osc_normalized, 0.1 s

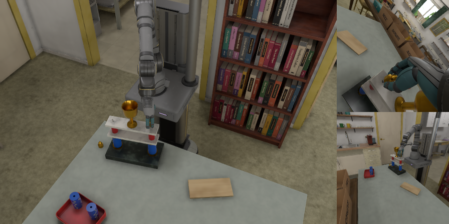R 387 162 1029, 0 0 -100, 92 40 0, 17, tips 13 23 105, 18 53 106, 3 53 105. Base. Camera 1100 560 1954, -63 -28 -73, -41 91 0

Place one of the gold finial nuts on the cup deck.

[0.004, -0.001, -0.013, 0.000, 0.000, 0.000, 0.93, 0.000, 0.000, 0.000, 0.000, 0.000, 0.000, 0.000, 0.000, 0.000, 0.000, 0.000, 0.000]
